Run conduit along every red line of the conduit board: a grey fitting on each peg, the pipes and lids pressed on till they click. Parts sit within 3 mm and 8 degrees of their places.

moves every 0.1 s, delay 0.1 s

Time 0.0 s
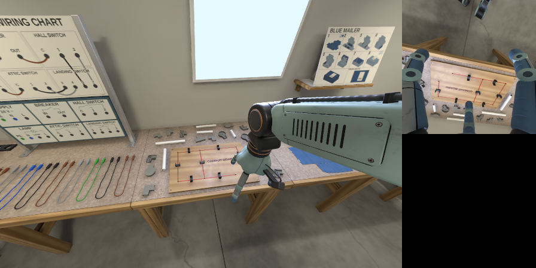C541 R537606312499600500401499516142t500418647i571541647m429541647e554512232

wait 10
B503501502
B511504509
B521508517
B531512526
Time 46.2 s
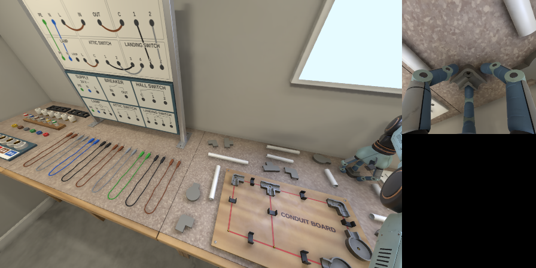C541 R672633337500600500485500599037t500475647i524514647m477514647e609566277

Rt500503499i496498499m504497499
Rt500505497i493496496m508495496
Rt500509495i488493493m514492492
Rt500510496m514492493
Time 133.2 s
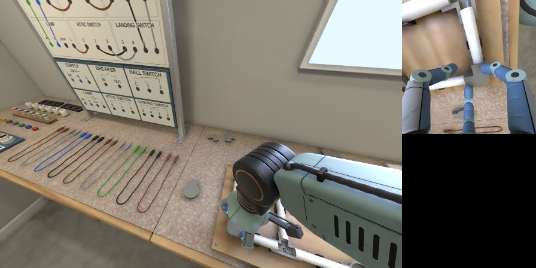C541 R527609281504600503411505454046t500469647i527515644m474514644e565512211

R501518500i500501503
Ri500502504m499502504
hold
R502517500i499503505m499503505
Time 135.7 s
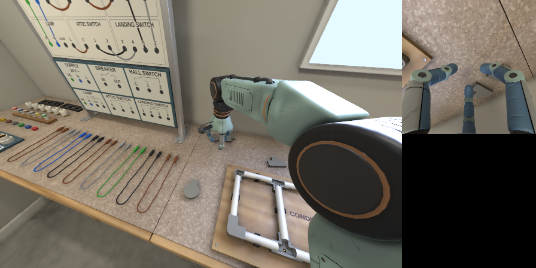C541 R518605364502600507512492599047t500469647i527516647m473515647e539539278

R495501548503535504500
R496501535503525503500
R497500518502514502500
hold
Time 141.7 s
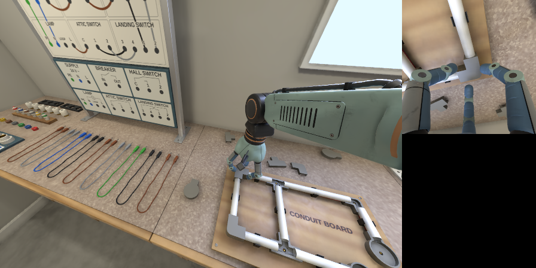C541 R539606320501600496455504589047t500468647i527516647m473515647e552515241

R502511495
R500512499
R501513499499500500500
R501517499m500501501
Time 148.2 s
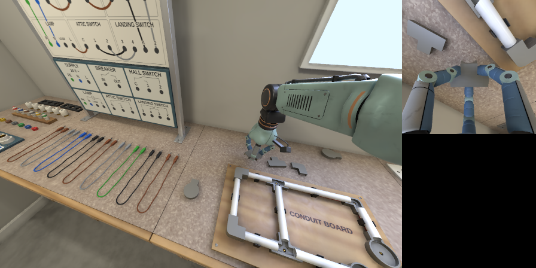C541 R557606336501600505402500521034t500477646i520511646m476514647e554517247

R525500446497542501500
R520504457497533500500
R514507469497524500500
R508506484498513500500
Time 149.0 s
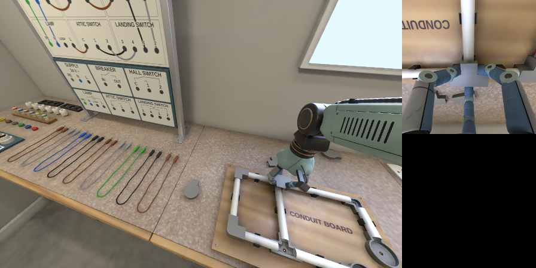C541 R568607312500600500433500574034t500477647i521511646m476514647e553513232

R500504500499501500500
R501508501499502501500
R501508501
R500506500
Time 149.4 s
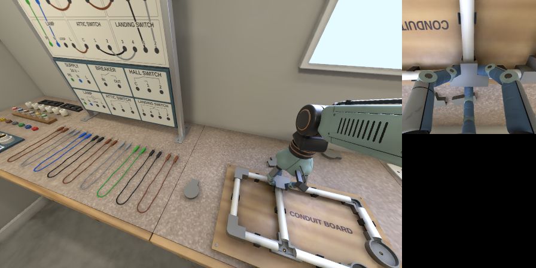C541 R569610313500600499434500575034t500477647i521511646m476514647e554513234

R500505500
R500504500
R500503500
Rt500508497i490496496m511493496
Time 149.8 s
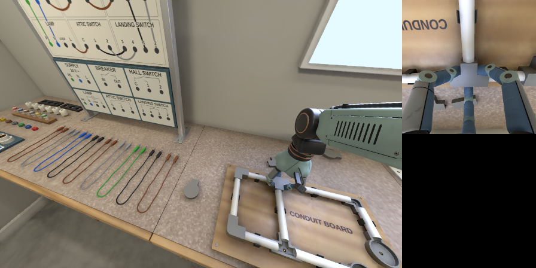C541 R569611313500600500434500575034t500477647i521511646m476514647e554513235

Rt500509496i489495495m512493495
Rt500510496i488495495m513492495
Rt500508497i491496496m510494496
R500500500t500502499i497499499m503498499
R500499500t500499500i501501500m499501500
R500497501t500497500i503501500m497501500
R500494501t500495500i504502500m496502500
R500489500t500489500i509505500m493504500
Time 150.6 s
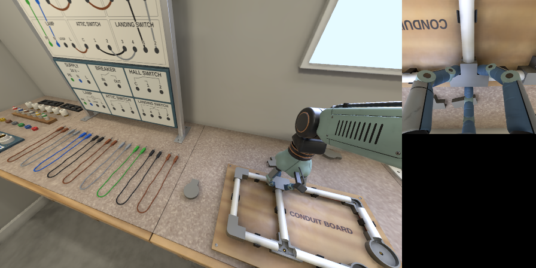C541 R569610313500600500434500575040t500474646i523512646m473515647e554513234

R500484499500503500500i507505500m496503500
R499489499499519500500t500495500m499501500
R499497498498536500500
R499502498497543499500
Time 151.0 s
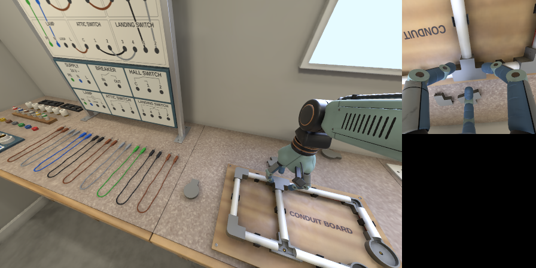C541 R568606312499600498457501591054t500466647i530517646m469517647e554513233

R499502497496545499500
R499501497497545499500m501500500
R499502498497542499500
R499506498498525499500
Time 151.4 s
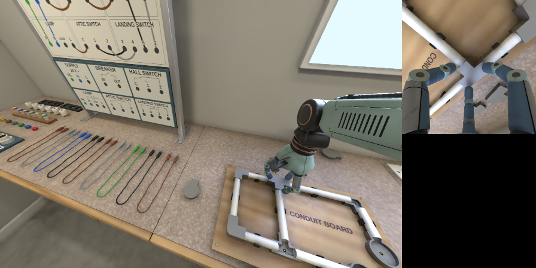C541 R568606311498600494523507597053t500466647i530517646m470517647e554513235

R500510500499508499500
R500511500500501500500
R500514499i499501501
R500517499
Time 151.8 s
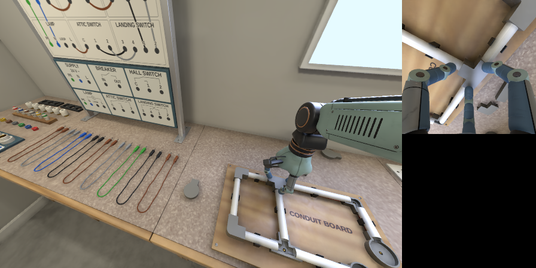C541 R568608311498600495530506595053t500466647i531516645m471516645e554514235

R500519499
R500519498i498503503
Rm500503503
Ri498504504m500503504
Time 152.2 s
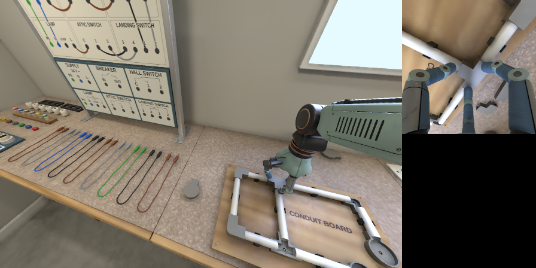C540 R568609312499600497530504595052t500466647i531515644m470515644e554513235

hold
R500518498i497505505m500504505
R500512498
R500506499i497506505
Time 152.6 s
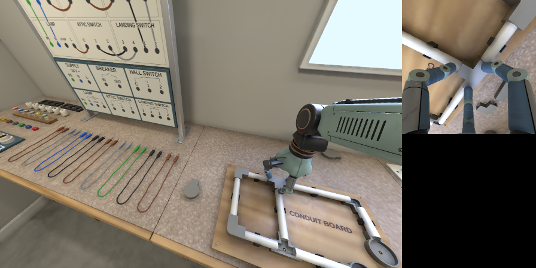C540 R568608312498600497530504595052t500466647i530516646m471516646e554513234

R500501499m500504503
R501497501
R505497510499498500500
R509498521500495500500i500501499m500499498
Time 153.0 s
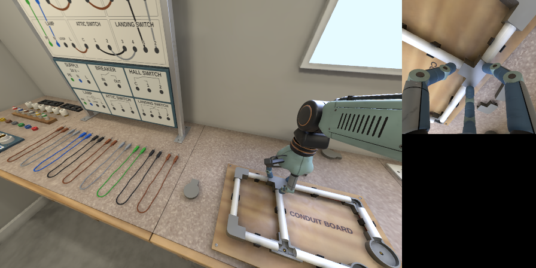C541 R568606313498600494529506595054t500466647i528521650m470520649e554514236

R514499533501492500500i501497498m500497498
R517499542502490499500i502497497
R519499545503489499500i502497498
R519499544503490499500
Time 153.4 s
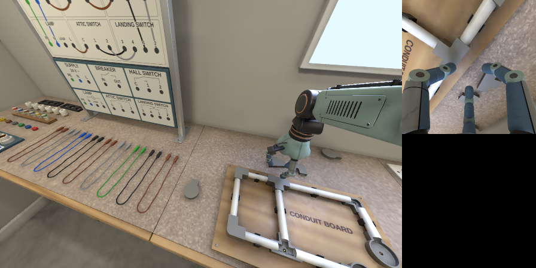C541 R575606329499600496516504599052t500466647i529517647m471517647e557519250

R515499536503492499500m500500499
R511499527503494500500
R506499514502497500500
R502500504
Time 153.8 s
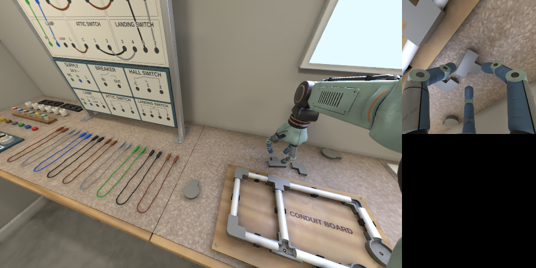C541 R580606341499600499507501600052t500466647i529517647m471517646e560524259

hold
hold
R500509500500499500500t500496500i503502500m496502500
R501519500500497500500
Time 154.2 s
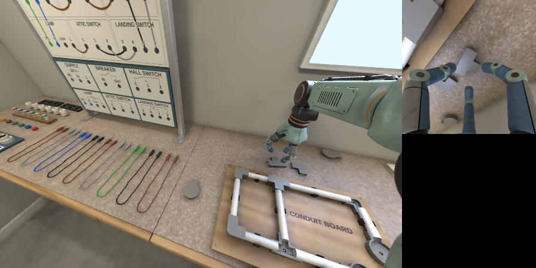C541 R581607342500600500506500600053t500465647i530517647m470517646e560524260

R501525500i503502500
R501525499501499499500m499501500
R500521499
R500513500500499500500
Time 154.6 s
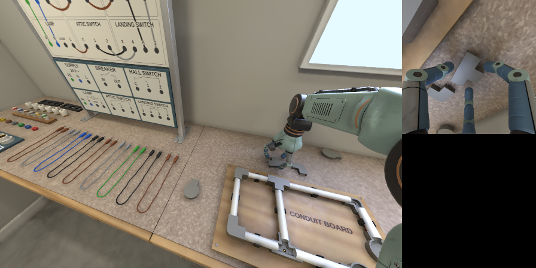C541 R581617341501600500504500600060t500462647i533519647m467519646e561525261

R500506500
hold
hold
Rt500512500i490494500m510494500
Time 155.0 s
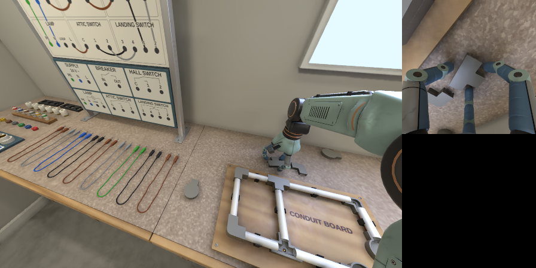C541 R581618341500600500503500600060t500462647i533519646m467519646e561526262

hold
Rt500512500i490494500m510494500
Rt500505500i490494500m509495500
Rt500500499i496497500m499500500
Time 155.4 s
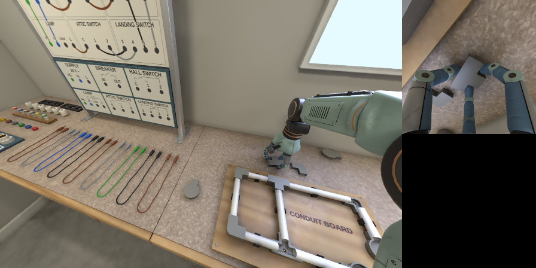C541 R581618341500600500503500600039t500473647i525514647m477514647e561526262

Rt500499500i495497500m499500500
Rt500505499i497498499m504497499
Rt500510498i493496497m510494497
Rt500513496i489493495m514492495
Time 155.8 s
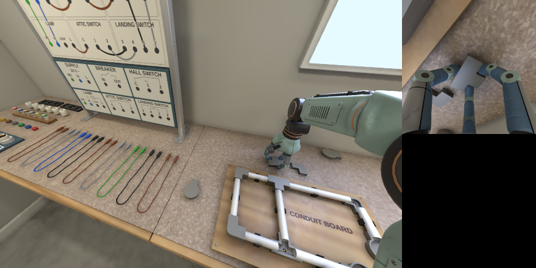C541 R581618341500600500503500600036t500473647i522513647m478514647e561526262

R501502500t500513495i488492494m512491494
R500495499t500511495i490492495
R499484498t500511496m510490495
R496473488500502500500
